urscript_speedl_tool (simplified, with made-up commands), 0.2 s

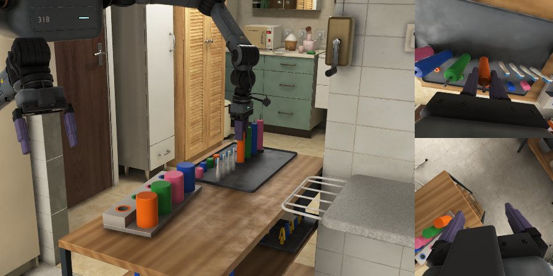R -338 325 1016, 25 89 -38, -80 -3 -60, 94. L 126 503 1693, 0 100 0, -48 0 -88, 27. Camera 619, 0 29 96, 100 -1 0

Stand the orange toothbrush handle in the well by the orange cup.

right: speedl(in_tool([0.000, 0.000, 0.000, 0.00, 0.00, 0.00]), a=5)
right: rq_move(0)
left: speedl(in_tool([0.000, 0.001, -0.106, 0.00, 0.00, 0.00]), a=5)
left: rq_move(253)
